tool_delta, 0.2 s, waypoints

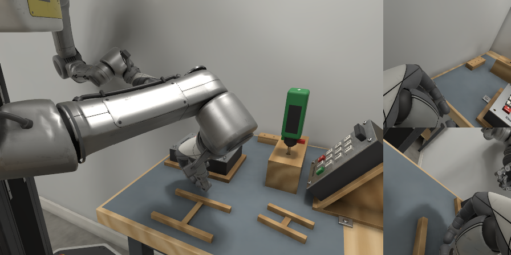R 16 337 506, 18 96 23, -62 -7 78, 0, tips 18 41 122, 19 60 123, 7 47 77, -11 44 69. L -94 250 815, 32 69 -65, -85 -9 -51, 3, tips 17 -36 122, 18 -65 124, 7 -47 81, -11 -44 71. Base. Camera 1230, 0 36 93, 100 -1 0

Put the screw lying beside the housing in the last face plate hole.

R494503497499509492504t499495500i499505500m500500501r500499502 L500500500500500500501t500501500i500500500m500500500r500500501 B500500500
